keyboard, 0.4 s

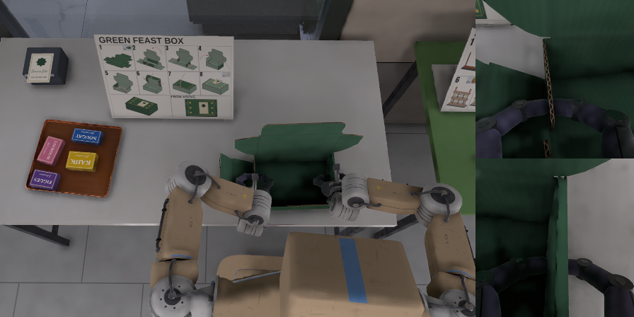R 315 1277 406, 7 77 64, 99 -11 3, 5, tips 0 -14 129, 0 8 129. L 68 1264 404, 10 61 79, 99 -7 -8, 0, tips 0 3 129, 0 -13 130. Base. Camera 1297, 1 94 34, 100 -1 0

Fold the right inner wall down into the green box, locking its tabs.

R> f3 i1 x5
